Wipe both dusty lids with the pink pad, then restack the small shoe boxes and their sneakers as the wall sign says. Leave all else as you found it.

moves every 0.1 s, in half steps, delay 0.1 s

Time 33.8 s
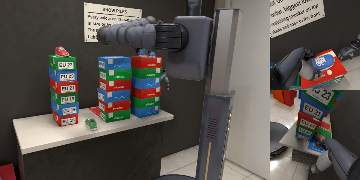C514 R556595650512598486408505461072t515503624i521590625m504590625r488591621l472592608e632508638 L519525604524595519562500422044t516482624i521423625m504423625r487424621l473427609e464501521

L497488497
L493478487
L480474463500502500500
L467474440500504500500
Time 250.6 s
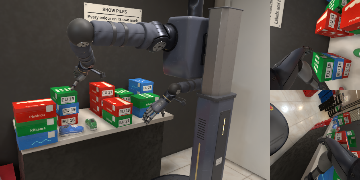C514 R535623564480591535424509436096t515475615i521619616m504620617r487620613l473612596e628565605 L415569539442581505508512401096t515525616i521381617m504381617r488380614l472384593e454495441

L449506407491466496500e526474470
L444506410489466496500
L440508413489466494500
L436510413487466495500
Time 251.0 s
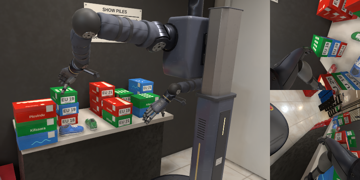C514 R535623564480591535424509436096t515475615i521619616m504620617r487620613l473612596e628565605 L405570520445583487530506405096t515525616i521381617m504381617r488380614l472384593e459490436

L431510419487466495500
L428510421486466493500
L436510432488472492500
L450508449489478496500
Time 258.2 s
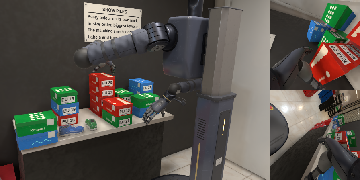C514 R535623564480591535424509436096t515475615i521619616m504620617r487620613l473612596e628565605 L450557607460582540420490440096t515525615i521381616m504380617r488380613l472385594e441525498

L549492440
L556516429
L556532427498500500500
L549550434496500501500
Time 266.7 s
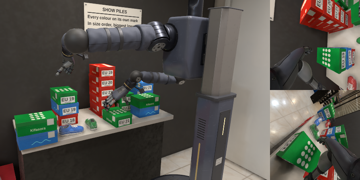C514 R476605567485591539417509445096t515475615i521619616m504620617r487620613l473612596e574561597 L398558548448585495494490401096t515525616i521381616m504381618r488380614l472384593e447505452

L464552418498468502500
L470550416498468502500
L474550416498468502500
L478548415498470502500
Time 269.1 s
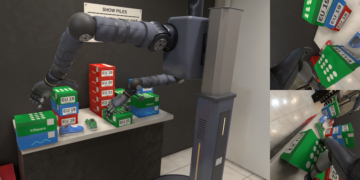C514 R476617567485591539417509445096t515477618i521614619m504608625r487608621l472601604e573559599 L385585499457583465550490414096t515525616i521381616m504381618r488380614l472384593e454494442

Rt500520506i500492503m500498500
R500498500t500519505i500491503m500495500r500497501
R500490500t500516504m500493501r500494502
R502476500t500513503i500491503m500492501r500493502
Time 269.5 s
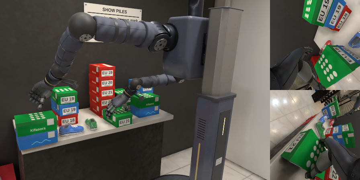C514 R476616567485591539417510445096t515486621i521612620m504609624r487609621l472604602e573559599 L385585499457583465550490414096t515525616i521381616m504381618r488380614l472384593e454494442

R511450502
R521426502t497513502
R533408503
R540400506
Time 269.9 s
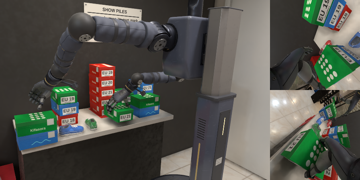C514 R480604567484591539417509445096t516486621i521612620m504609624r487608621l472604602e575556605 L384585499457583465550490414096t515525616i521381616m504381618r488380614l472384593e454494442

R544400513t496511502r501493502e516466546
R547404521e518462547
R552412534
R553424548t495511502m501492501
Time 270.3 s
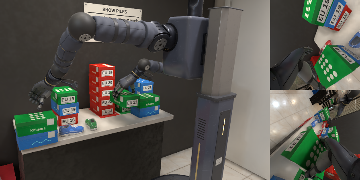C514 R491580572484591539417509445096t516486621i521611620m504609624r488608621l472604602e580549615 L384585499457583465550490414096t515525616i521381616m504381618r488380614l472384593e454494442

R552450569
R543474587
R528496600500504500500
R511508606
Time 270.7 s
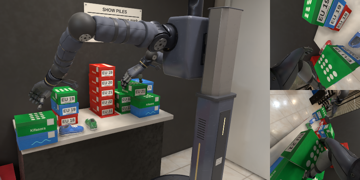C514 R500573587484591539417509445096t515486621i521611620m505609624r488608621l472604602e594543624 L385585499457583465550490414096t515525616i521381616m504381618r488380614l472384593e454494442

R490514604500504498500
R468512601
R451508594500502500500
R441504588
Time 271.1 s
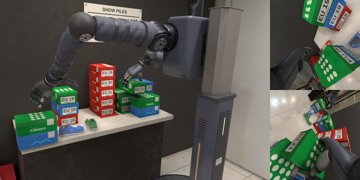C514 R494577613486591539415509447096t515486621i521611620m505609624r488608621l472604602e596539627 L385585499457583465550490414096t515525616i521381616m504381618r488380614l472384593e454494442

R434502582502502502500
R432504574
R446512553500502500500
R464516530t496510502m500491502r500492502
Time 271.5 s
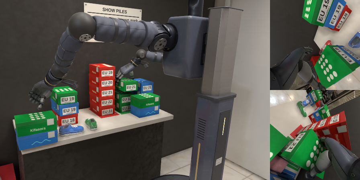C514 R481578628486591539415509448096t514486621i521611620m505609624r488609621l472604602e585536626 L384585499457583465550490414096t515525616i521381616m504381618r488380614l472384593e454494442

R483510514
R497502503
hold
hold
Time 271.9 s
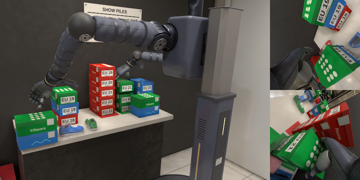C514 R478580630487591539415509449096t514485621i521611620m505609624r488608621l472604602e582536625 L384585499457583465550490414096t515525616i521381616m504381618r488380614l472384593e454494442

hold
hold
R502508502
R505516503t498508501i500495502m500494501r500494502
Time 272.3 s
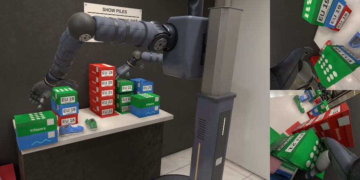C514 R478581630486591539415509449096t514485621i521611620m505609624r488608621l472604602e583536625 L384585499457583465550490414096t515525616i521381616m504381618r488380614l472384593e454494442

R505516503t499503501i500498501m500498501r500498501
R502510500t500499500i500501500m500501500r500501500
R500506500t500498499i500502499m500502499r500502499l500502499
R500502498t499498498i500503497m500503497r500503498l500504497
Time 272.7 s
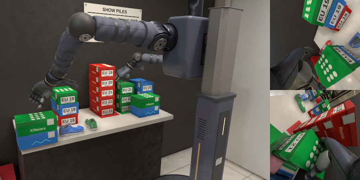C514 R478584631486591539415509449096t515482620i521614619m505611624r488610621l472605602e583537624 L385585499457583465550490414096t515525616i521381616m504381618r488380614l472384593e454494442

R502502500t499497498i500503497m500504497r500503498
Rt501492495i500508494m500508494r500506495l500509493
Rt500494497i500506497r500507495
Rt498497498i500502500m499504497r500507495
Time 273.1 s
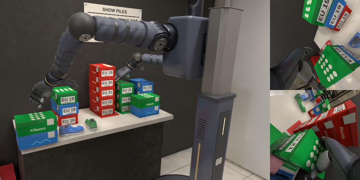C514 R479584631486591539415509449096t515475616i521621614m505619618r488617615l473611597e583538624 L385585499457583465550490414096t515525616i521381616m504381618r488380614l472384593e454494442

R500496500t500499499i500498502 L500502498
R502476500500498500500l499503497 L498510492500494500500
R508456498500496500500l499503497 L497518484498488502500
R522448497500488500500 L500520480498486502500
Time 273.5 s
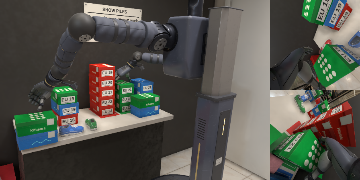C514 R479579630486591539415509447096t515474615i521619616m504619617r488620614l473612596e584536625 L384587498458583463554490416096t515525616i521381616m504381618r488380614l472384593e453495443

R536448496500480500500e534474525 L501516477500488502500
R550460495500472500500 L503508485
R560474493500466498500
R561486491500464498500
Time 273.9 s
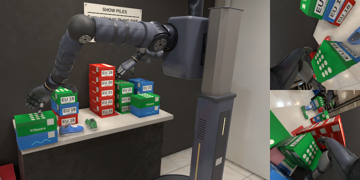C514 R489570629478591536428510431096t515474615i521619616m504619617r488620613l473612596e593532630 L385590494459582461558490419096t515525616i521381616m504381618r488380614l472384593e453496443

R559492489500464498500
R559494487500464498500
R556496486500464498500
R553500482500464498500
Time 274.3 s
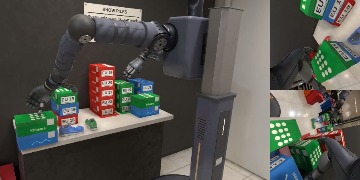C514 R502568626470591529450511414096t515474615i521619616m504619617r488620613l473612596e603531632 L385590494459582461558490419096t515525616i521381616m504381618r488380614l472384593e453496443

R551502479500464498500
R546506474501464496500l499503497
R540506469501466496500
R533510462502466498500
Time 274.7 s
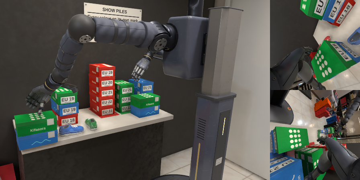C514 R512569620465591520475512404096t515474615i521619616m504619617r488620613l472613596e609532633 L385589494459582461558490419096t515525616i521381616m504381618r488380614l472384593e453496443

R528514461500464498500
R525518462500464498500
R521520465500464500500
R520522469498466500500
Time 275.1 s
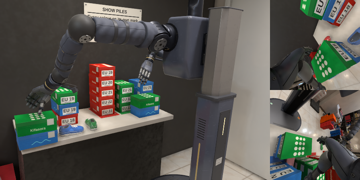C514 R518574610460591509506512401096t515474615i521619616m504619617r488620613l472613596e610534632 L384590494459582461558490419096t515525616i521381616m504381618r488380614l472384593e453496443

R520522471498466500500e496504499
R521524475498464500500
R522524477496464501500
R522526479496466499500
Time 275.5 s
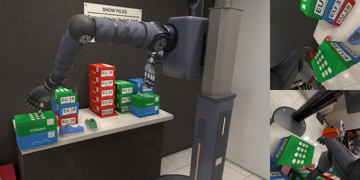C514 R522578605459591497530511405096t515474615i521619616m504619617r488620613l472613596e609536631 L385590494459582461558490419096t515525616i521381616m504381618r488380614l472384593e453496443

R521524481498468498500l499503497
R515518486498474500500
R512514491498480500500
hold
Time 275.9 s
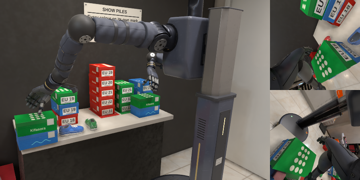C514 R526583601461591487550509414096t515474615i521619616m504619617r488620613l472613596e607537630 L384589494459582461558490419096t515525616i521381616m504381618r488380614l472384593e453496443

R502502500500498500500
hold
hold
L502522500
L502544500t500498501i500505503m500505503r500505503l500504503
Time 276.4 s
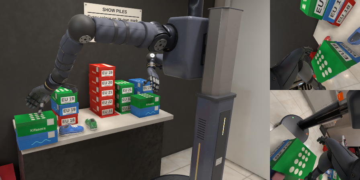C514 R526583601460591487550509414096t515474615i521619616m504619617r488620613l472613596e607537630 L385591494459582461558490419096t515525616i521381616m504381618r488380614l472384593e453497443

L500548500t500495503i500506504m500506504l500505504
L500538500r500505503l500504504
L502526500i500505503m500505503r500504503l500506504
L502516498i500501501m500506503r500504503
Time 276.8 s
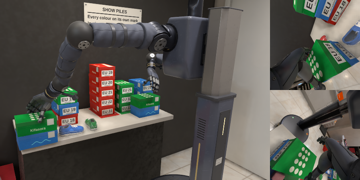C514 R526583601461591487550509414096t515474615i521619616m504619617r488620613l472613596e607537630 L384600495459582461558491419096t514521618i521386620m504387622r488386617l472390598e451502446

L502512500t501502498r500504503l500506504
Li501501500m500505502r500506503l499505503
L500506498m500505502r500506502l499505503
Lr500506501l500505503
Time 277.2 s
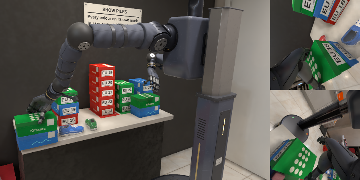C514 R526583601460591487550509414096t515474615i521619616m504619617r488620613l472613596e607537630 L384601495459583461558491419096t514524616i521386620m504393625r488393621l472401605e451502446

Lt501497502i501503502m499500500r500502500l500497498
Lt501491504i500507503m500501500r500502501
L502502498t501484506i500510504m500504500r500503501
L502494500t502484506i500511504m500505501r500504501
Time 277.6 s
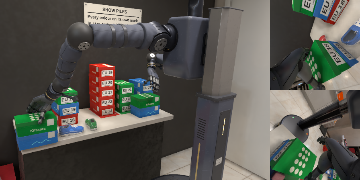C514 R526583601460591487550509414096t515474615i521619616m504619617r488620613l472613596e607537630 L385600494459582460558490420096t514519619i521388620m504393625r488393621l472397603e451502446

L507484503500504500500t502487504m500506500
L530472508500512500500t501489503m500507501r500506501
L558462514500520500500t497490502
L582460521500530502500t494491501m500507501
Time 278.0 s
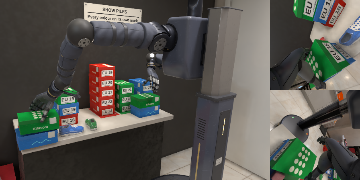C514 R526583601461591487550509414096t515474615i521619616m504619617r488620613l472614595e607537630 L394594497455582465549490413096t517517620i521388621m504393625r488394621l472397603e453496443

L594468529500536502500e525462472
L595476533500536500500
L594478537500536498500
L593480541500538498500t495492502i500511504m501507501
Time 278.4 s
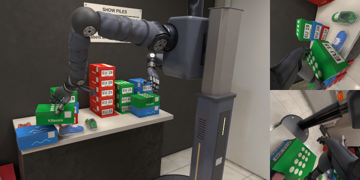C514 R526583601461591487550509414096t515474615i521619616m504619617r488620613l472614595e607537630 L412589504448582477526490404096t515517620i521388621m504393625r488394621l472397603e458489438

L588480549500538500500
L584478558500536500500
L579480565500536500500t496491502i499509503
L575482572500538498500
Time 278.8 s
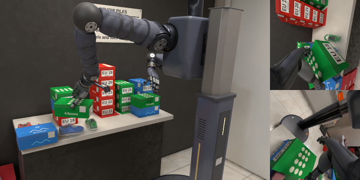C514 R526583601461591487550509414096t515474615i521619616m504619617r488620613l472614595e607537630 L431585517443582493497490401096t514518620i521390621m505394625r488394621l472397603e458487438

L572486577500536498500
L568492579500536500500
L566498580500536500500
L564508580502536500500t497492501i499507502
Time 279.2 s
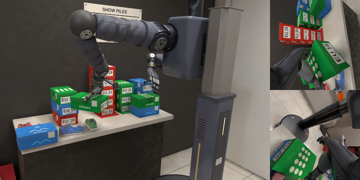C514 R526583601461591487550509414096t515474615i521619616m504619617r488620613l472614595e607537630 L448583538444582511466489406096t514518620i521390621m505394625r488395621l472397603e453496443

L566520578502536500500
L565532574500534500500
L564544568500534500500r501506502
L562554562500534500500
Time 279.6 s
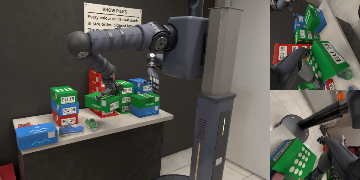C514 R526583601461591487550509414096t515474615i521619616m504619617r488620613l472614595e607537630 L461590553448582524445490417096t514517619i520391621m505394625r488395621l472397603e448514453

L559564557500532500500e490572559
L556570551502528500500
L552572544502526500500
L541564528500520500500
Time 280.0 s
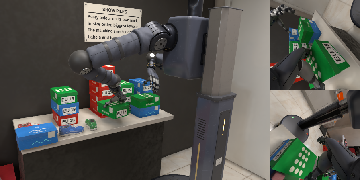C514 R526583601461591487550509414096t515474615i521619616m504619617r488620613l472614595e607537630 L475608566456582536427490433096t514518619i520391621m505394625r489395622l472397603e447530466

L524546515500512500500
L511524506
hold
L500498500
